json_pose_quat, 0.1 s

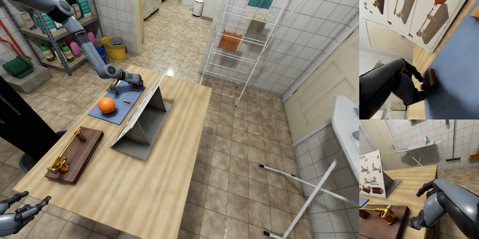R 590 -88 893, -32 70 -64, 93 35 -9, 40, tips 17 7 124, 27 85 125, 6 44 75, -13 40 67. L 333 637 807, -17 57 -81, -82 -53 -20, 12, tips 16 -26 123, 25 -67 125, 6 -44 75, -13 -41 67. Base. Camera 978 66 1510, -27 56 -78, 81 57 13
{"right": {"position": [0.590, -0.088, 0.893], "rotation": [0.369, -0.531, -0.734, -0.208], "gripper": 0.040, "thumb": [0.017, 0.007, 0.124], "index": [0.027, 0.085, 0.125], "middle": [0.006, 0.044, 0.075], "ring": [-0.013, 0.040, 0.067]}, "left": {"position": [0.333, 0.637, 0.807], "rotation": [0.226, -0.848, 0.429, 0.213], "gripper": 0.012, "thumb": [0.016, -0.026, 0.123], "index": [0.025, -0.067, 0.125], "middle": [0.006, -0.044, 0.075], "ring": [-0.013, -0.041, 0.067]}, "base": [0.000, 0.000, 0.000]}

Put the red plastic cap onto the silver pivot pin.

{"left": {"position": [0.333, 0.638, 0.805], "rotation": [0.225, -0.848, 0.429, 0.212], "gripper": 0.010, "thumb": [0.017, -0.030, 0.123], "index": [0.025, -0.065, 0.125]}}
